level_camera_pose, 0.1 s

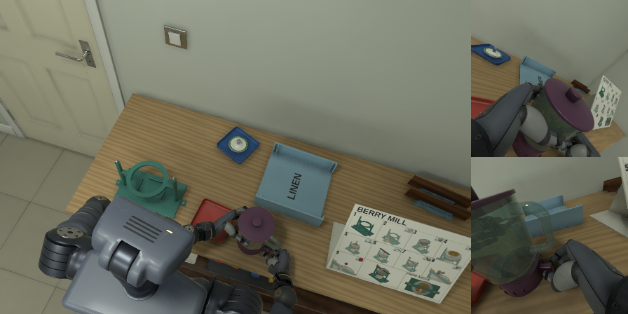R 222 1382 431, -53 65 55, 71 0 70, 0, tips 15 39 122, 16 59 124, 6 44 65, -10 40 58, -22 41 53. L 151 1275 476, 92 29 -28, -29 1 -96, 96, tips 16 9 123, 22 -111 121, 5 -110 123, -12 -107 122, -28 -104 103. Base. Camera 1399, 7 85 51, 100 -8 0
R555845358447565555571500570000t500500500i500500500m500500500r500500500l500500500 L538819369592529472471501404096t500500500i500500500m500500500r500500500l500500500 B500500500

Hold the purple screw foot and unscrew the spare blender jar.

R556845358447565554571500570000t508544469i512452462m500500498l500501499 L538819368594529483482501402090t498448496i499543505m500522502r499513503
